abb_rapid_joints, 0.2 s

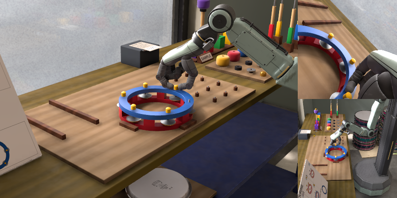R joints -19 5 120 -2 -88 3, 546 175 840, 0 0 -100, 96 28 0, 4, tips 22 38 128, 25 69 131, 8 53 78, -14 51 69. Torso joints 595. Camera -97 1175 1320, 55 -74 -40, -80 -60 1
MoveAbsJ [-19.2,4.7,119.9,-2.0,-87.6,2.5], vmax, fine, tool0;
g_MoveTo 4.5;
Set_thumb [22.1,37.7,128.5];
Set_index [24.8,69.2,130.7];
Set_middle [8.0,53.3,78.0];
Set_ring [-13.5,50.6,68.9];
Set_torso [594.5];

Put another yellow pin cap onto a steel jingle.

MoveAbsJ [-19.1,4.7,119.8,-1.9,-87.6,2.5], vmax, fine, tool0;
g_MoveTo 9.8;
Set_thumb [22.1,32.7,128.5];
Set_index [23.8,74.2,130.7];
Set_middle [8.0,52.8,78.7];
Set_ring [-13.5,50.2,69.4];
